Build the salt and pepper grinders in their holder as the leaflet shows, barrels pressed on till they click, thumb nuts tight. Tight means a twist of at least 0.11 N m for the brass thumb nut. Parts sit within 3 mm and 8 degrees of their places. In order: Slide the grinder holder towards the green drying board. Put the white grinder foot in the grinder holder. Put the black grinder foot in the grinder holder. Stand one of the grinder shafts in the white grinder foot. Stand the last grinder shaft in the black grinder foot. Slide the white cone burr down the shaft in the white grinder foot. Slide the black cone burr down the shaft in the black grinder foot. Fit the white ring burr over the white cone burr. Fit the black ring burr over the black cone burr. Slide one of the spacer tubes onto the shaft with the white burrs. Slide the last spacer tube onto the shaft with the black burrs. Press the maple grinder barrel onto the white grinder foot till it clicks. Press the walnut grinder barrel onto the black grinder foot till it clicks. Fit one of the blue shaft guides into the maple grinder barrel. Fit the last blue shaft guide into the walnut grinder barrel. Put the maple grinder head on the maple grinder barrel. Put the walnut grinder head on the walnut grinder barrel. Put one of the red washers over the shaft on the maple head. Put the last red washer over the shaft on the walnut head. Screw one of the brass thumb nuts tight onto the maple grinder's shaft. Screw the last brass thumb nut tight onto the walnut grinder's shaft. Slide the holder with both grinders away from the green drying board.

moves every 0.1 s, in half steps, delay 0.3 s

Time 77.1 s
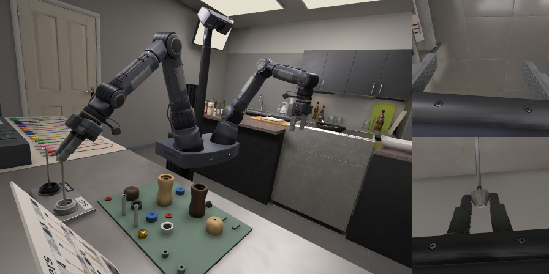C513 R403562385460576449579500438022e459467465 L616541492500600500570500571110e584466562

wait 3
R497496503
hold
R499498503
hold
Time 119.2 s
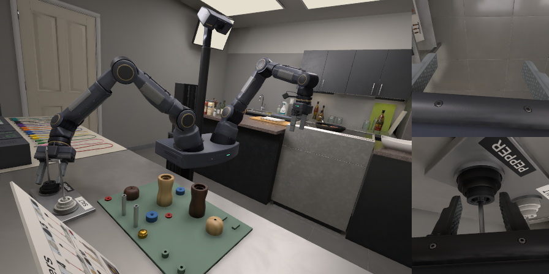C513 R377596407515576437597500523048e420494459 L616541492500600500570500571110e584466562

R501426502
R499422503
R501418502
R501416502
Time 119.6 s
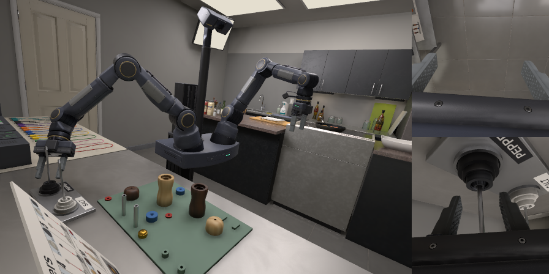C513 R377585406515576437597500523048e424488461 L616541492500600500570500571110e584466562

R501418504
R499420504
R501422502500500500481
R510430499503502501500
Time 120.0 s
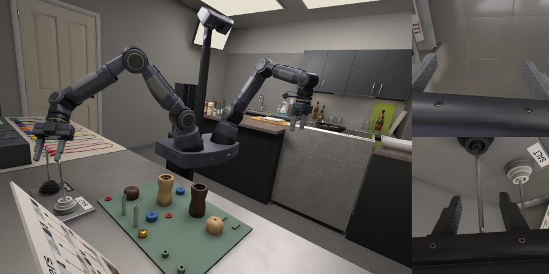C513 R377571406515576437597500523048e431481464 L616541492500600500570500571110e584466562

R525444493506504500500
R557472482517508500500
R584498473528512501500
R602512466532514501500
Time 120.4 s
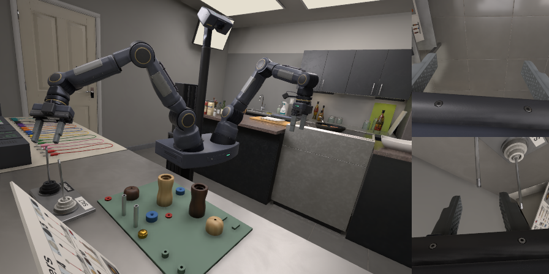C513 R379556406514577438598500522041e437475467 L616541492500600500570500571110e584466562

R605514467535516503500
R601512468533516503500
R603512468532516501500
R604512470534516501500
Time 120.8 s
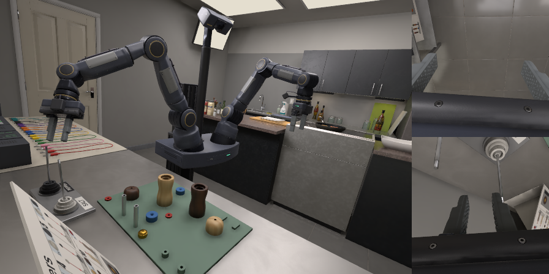C513 R396556400508588453599498513029e448468469 L616541492500600500570500571110e584466562

R604512470534516501500
R600512471534516501500
R593514474534516501500
R591522474530514502500
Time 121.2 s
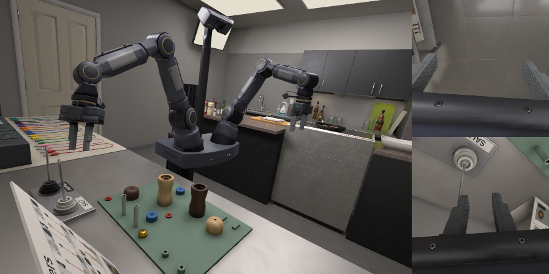C513 R418559393503597475600498501029e453467467 L616541492500600500570500571110e584466562

R586530474522510501500
R589544471513506500500
R586554467
R584562468
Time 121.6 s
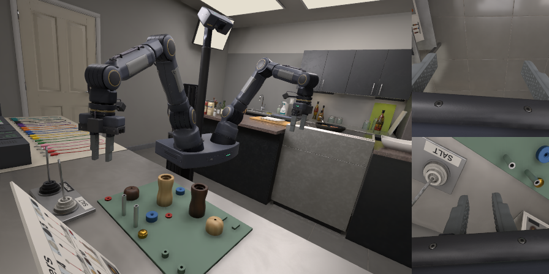C513 R437563387500600497600500491029e456472457 L616541492500600500570500571110e584466562

R577564473
R561552481
R540536486
R519516493
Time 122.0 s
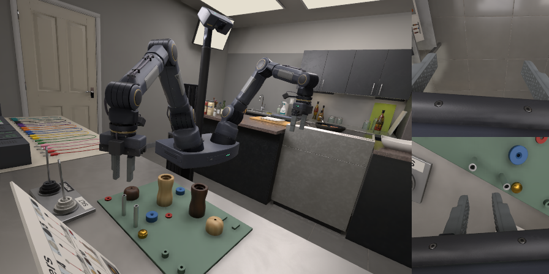C513 R455574380500600501599500489029e461478447 L616541492500600500570500571110e584466562

R506504500
hold
hold
R499508504
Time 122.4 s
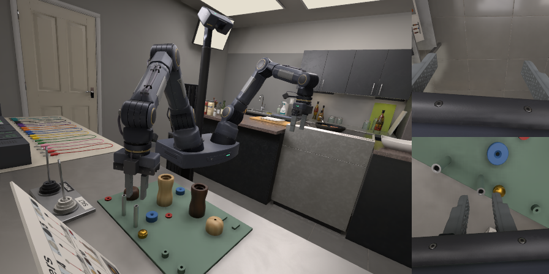C513 R462581377500600500599500489029e463481444 L616541492500600500570500571110e584466562

R499522504
R499536504
R499540503
R499536503
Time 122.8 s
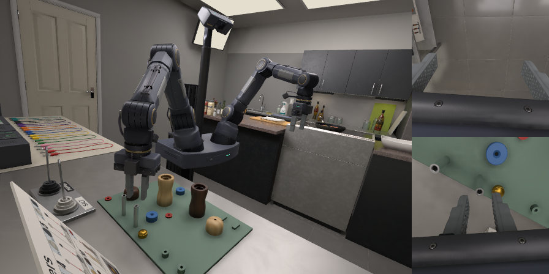C513 R462583378500600500599500489029e463481443 L616541492500600500570500571110e584466562

R499524503
R499510503
hold
hold
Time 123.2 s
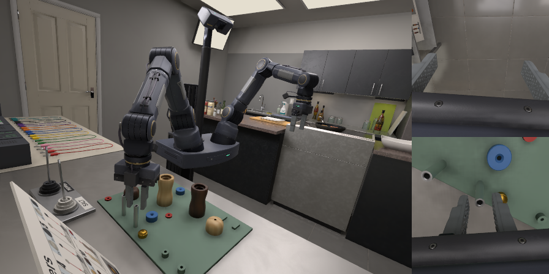C513 R462590378500600500599500489029e463484440 L616541492500600500570500571110e584466562

R501496502498500501478
hold
R501498504
hold
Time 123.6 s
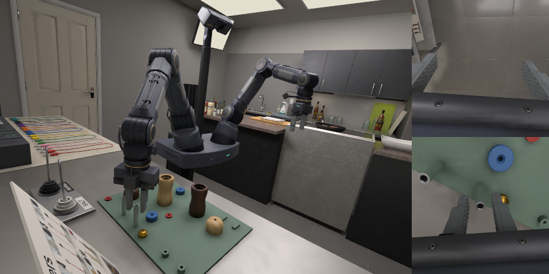C513 R462591377500600500599500489027e463484440 L616541492500600500570500571110e584466562

hold
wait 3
R499482503
R499466503
R499452503
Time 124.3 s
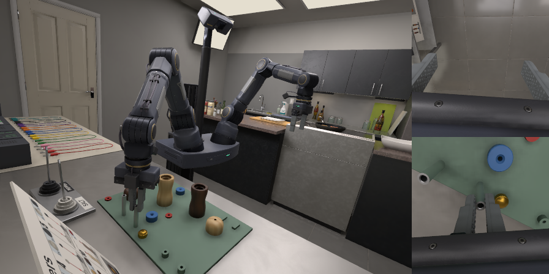C513 R462591378500600499599500489012e463484440 L616541492500600500570500571110e584466562

R495446504500502500500
R477446506500506500500
R455446510500510500500
R433442513500516500500
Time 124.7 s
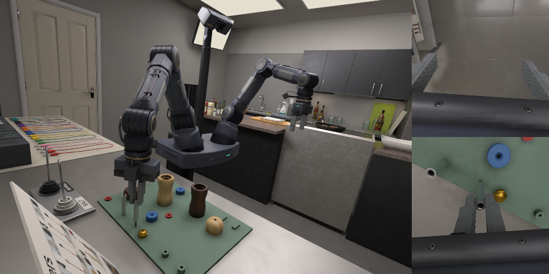C513 R461582378500600500599500488012e463481443 L616541492500600500570500571110e584466562

R417434517500520500500
R409430517500520500500
R405428519500520500500
R407426518500520500500
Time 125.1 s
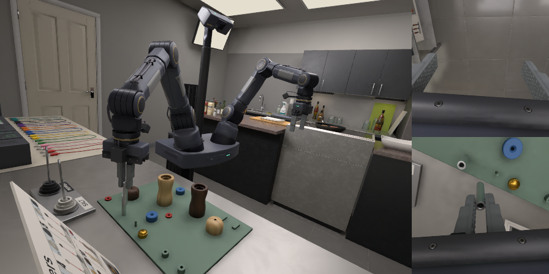C513 R449571380500600500598500478012e459477449 L616541492500600500570500571110e584466562

R407426518500522500500
R407428518500522500500
R409430517500520500500
R411430519500520500500
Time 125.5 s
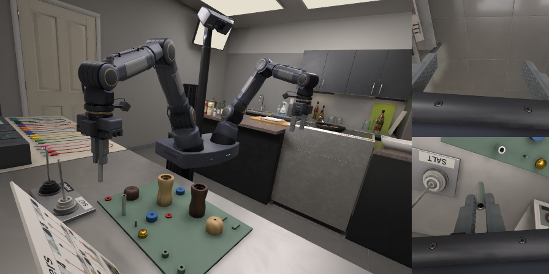C513 R427555383500600500593500462012e455475454 L616541492500600500570500571110e584466562

R413432518501520502500
R431446516500514500500
R453464510500510500500
R477482506
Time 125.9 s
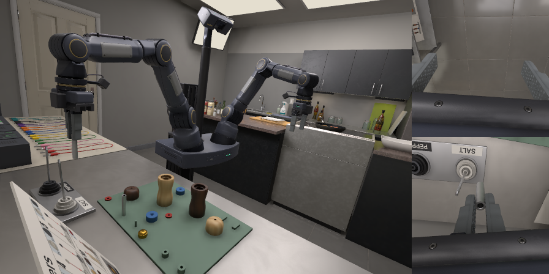C513 R411542386500600500587500451012e451476453 L616541492500600500570500571110e584466562

hold
hold
hold
hold
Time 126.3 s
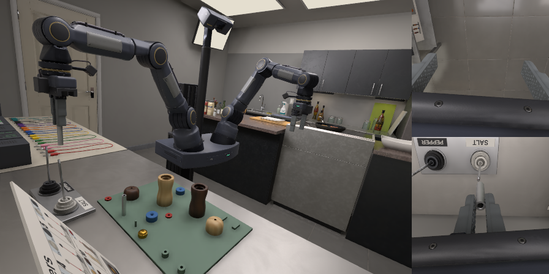C513 R405538387500600500585500447012e449478452 L616541492500600500570500571110e584466562

R494514500
R489532500
R491546499
R496546501e492504501
R499538503
R499528504
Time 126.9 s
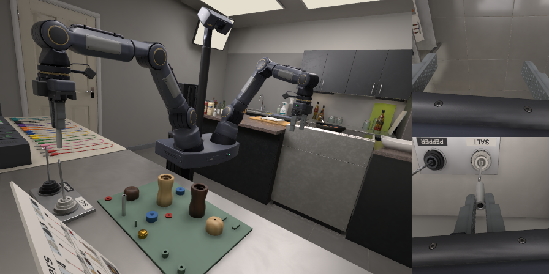C513 R403544386500600500585500447012e448480450 L616541492500600500570500571110e584466562

R501534504
R503546503
R503560503
R504572505
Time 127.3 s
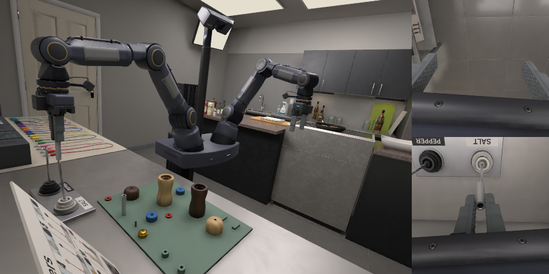C513 R403551386500600500585500447012e447480450 L616541492500600500570500571110e584466562

R502578506
R501574504
R503572503
R504564505
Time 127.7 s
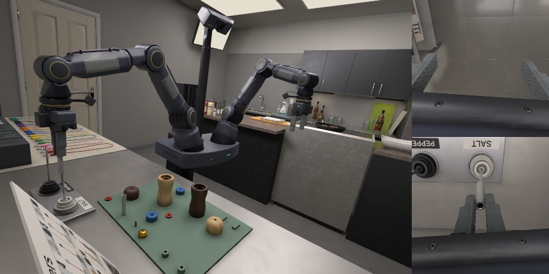C513 R404564386500600500585500447012e446483448 L616541492500600500570500571110e584466562

R502546506
R502528506
R501510504
hold
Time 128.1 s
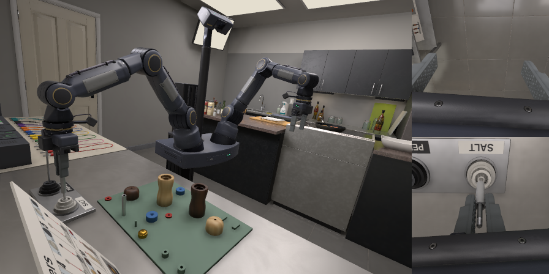C513 R404578387500600500585500447012e445486445 L616541492500600500570500571110e584466562

hold
hold
R501498502500500500514
hold
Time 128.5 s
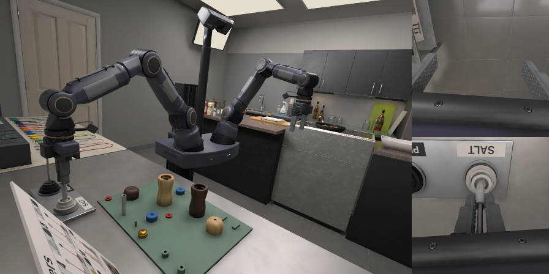C513 R405581387500600500585500447012e445487444 L616541492500600500570500571110e584466562

hold
hold
hold
hold
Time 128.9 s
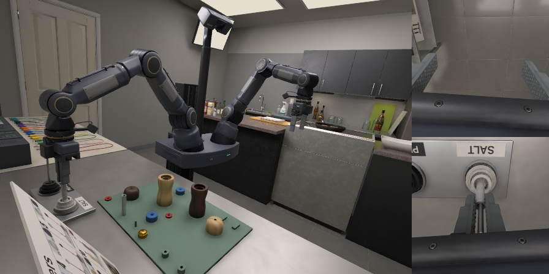C513 R405581387500600500585500447017e445487444 L616541492500600500570500571110e584466562

hold
hold
R499480503
R499460503
R499438503
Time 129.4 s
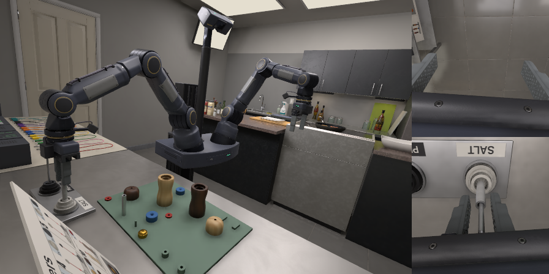C513 R405581387500600500585500447026e445487444 L616541492500600500570500571110e584466562

R501428504
R501420504
R503420503500500500503
R514418504
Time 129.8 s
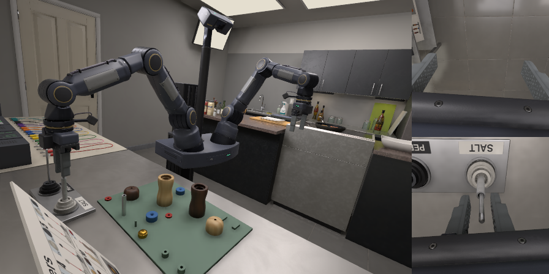C513 R405568387500600500585500447026e446483447 L616541492500600500570500571110e584466562

R531430504
R560472507
R583522507
R596550507
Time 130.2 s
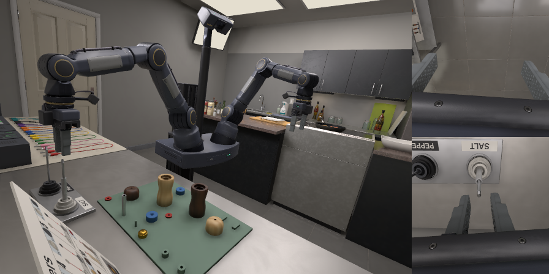C513 R408555387500600500585500447028e449478452 L616541492500600500570500571110e584466562

R596554507
R596558507
R591560506
R587566505
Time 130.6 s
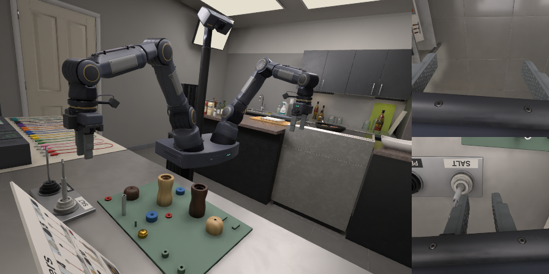C513 R426562388500600500585500447029e454474455 L616541492500600500570500571110e584466562

R577564507
R560556507
R537536504
R518518504
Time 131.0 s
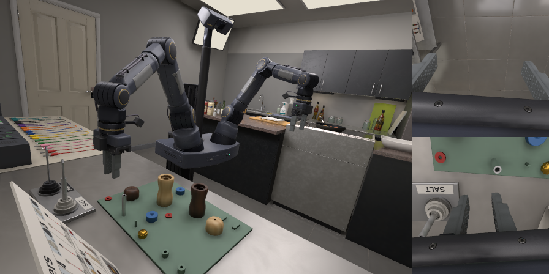C513 R445577389500600500585500447029e458474453 L616541492500600500570500571110e584466562

hold
hold
hold
R498510501
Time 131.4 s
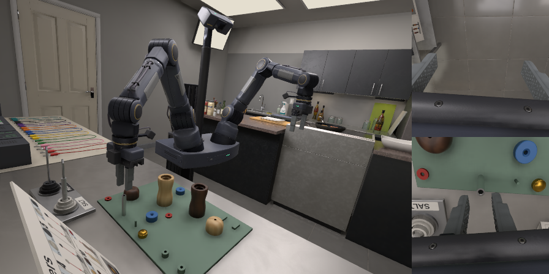C513 R449581389500600500585500447029e459475451 L616541492500600500570500571110e584466562

R500524500500498500500
R500538500
R501542502
R499536503
R499524503
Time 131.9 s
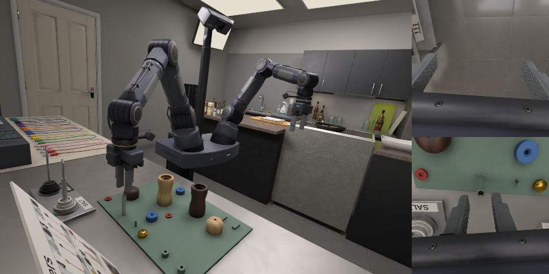C513 R449584389500600500585500448029e459477449 L616541492500600500570500571110e584466562

R499510503
hold
hold
R499498504498500501479
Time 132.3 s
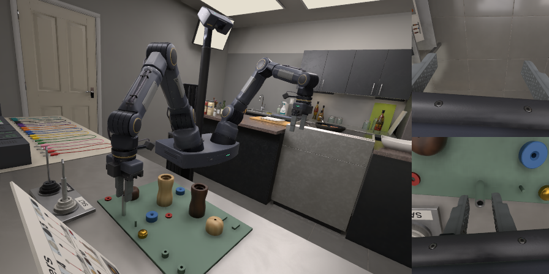C513 R449592389500600500585500448029e459480446 L616541492500600500570500571110e584466562

hold
R501498502
R501498502
hold
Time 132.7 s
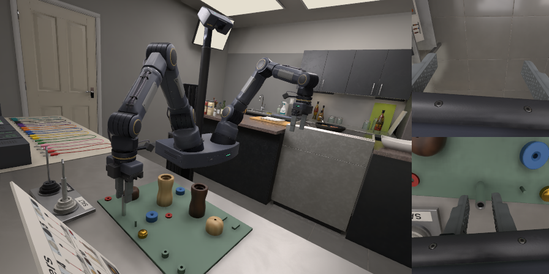C513 R449592389499600499585500448029e459479446 L616541492500600500570500571110e584466562

hold
hold
hold
hold
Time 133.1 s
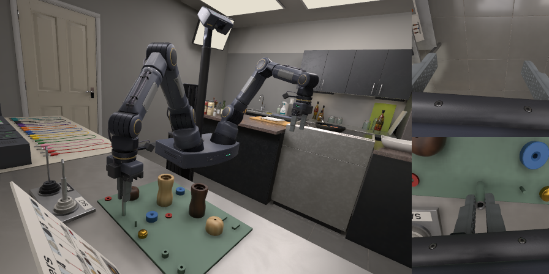C513 R449592389500600499585500448012e459479446 L616541492500600500570500571110e584466562

hold
R501482502
R499466503
R499452503
R493446505
R474448509500502500500
R448450516500506500500
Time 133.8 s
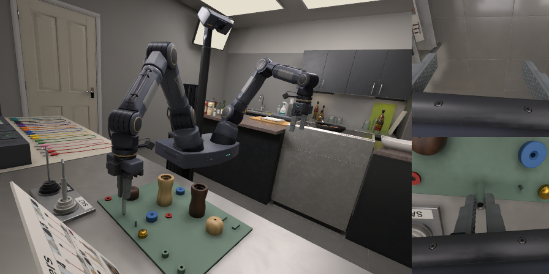C513 R449587389499600499585500448012e459477449 L616541492500600500570500571110e584466562

R423448523500508500500
R410442528502510499500
R401438531500512500500
R402438530500512500500
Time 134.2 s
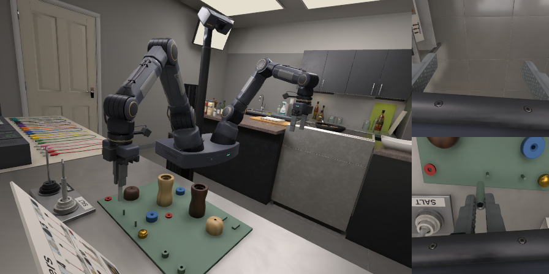C513 R442577391500600499584500446012e457473454 L616541492500600500570500571110e584466562

R402440530500510500500
R400438529500510500500
R402440528500510500500
R400438529500512500500
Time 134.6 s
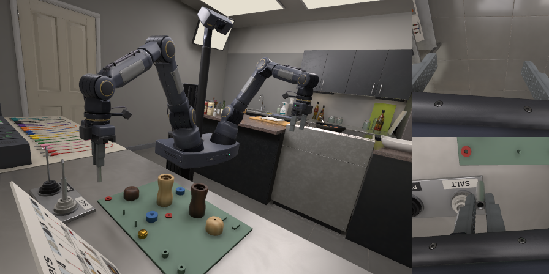C513 R419563397500600500579500439012e453471459 L616541492500600500570500571110e584466562

R402440530500510500500
R402438530500510500500
R404438530500510500500
R408442528501510502500
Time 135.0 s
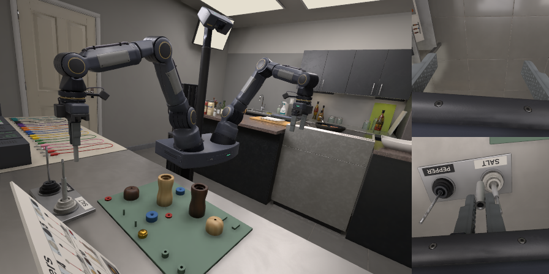C513 R401553401500600500575500433012e449473459 L616541492500600500570500571110e584466562

R426454524501508502500
R449468518500506500500
R476484511
R491494505
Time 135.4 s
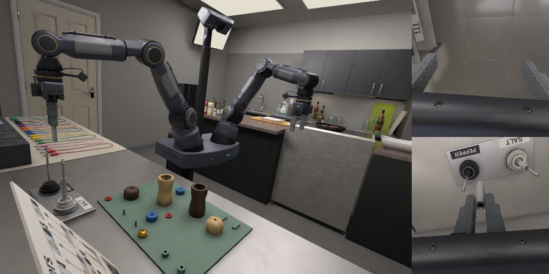C513 R380540407500600500569500428012e442479455 L616541492500600500570500571110e584466562

hold
hold
R499516503498500501500
R498534505
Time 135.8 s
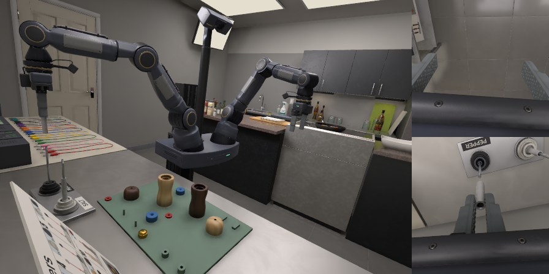C513 R377538408500600500568500427012e440481455 L616541492500600500570500571110e584466562

R499546504499500503500
R499546503
R501536502
R499530504
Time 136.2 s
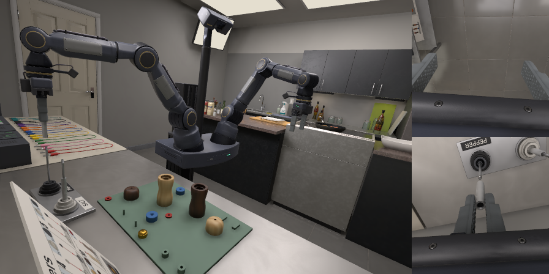C513 R377545408499600500568500427012e440481455 L616541492500600500570500571110e584466562

R499534504
R501548504e491506499
R501562502
R499570503
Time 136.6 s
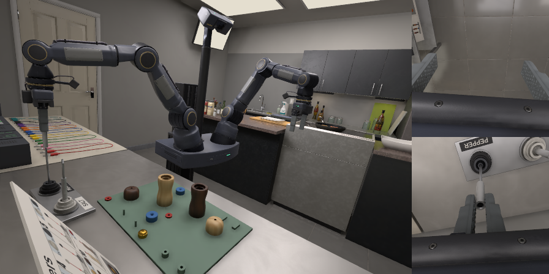C513 R377552408499600499568500427012e440481454 L616541492500600500570500571110e584466562

R501574502
R501574504
R501570504
R499564504
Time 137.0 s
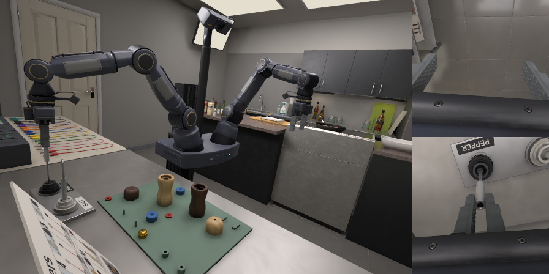C513 R377568408499600500568500427012e438484452 L616541492500600500570500571110e584466562

R499546503
R501528502
hold
hold
